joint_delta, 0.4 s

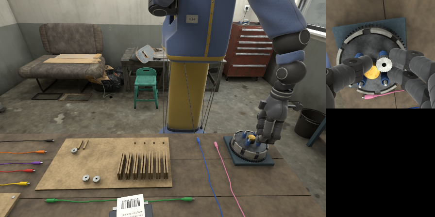R joints 121 -15 -144 93 -27 26 -151, 728 197 118, 1 1 -100, 99 -16 1, 22, tips 0 -23 177, 15 22 178, -15 21 178. Torso joints 733. Base. Camera 1228 -190 579, -82 -1 -57, -2 100 1

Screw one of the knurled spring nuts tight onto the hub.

R497504504499494500500493t500505500i500496500m500496500 B500500500
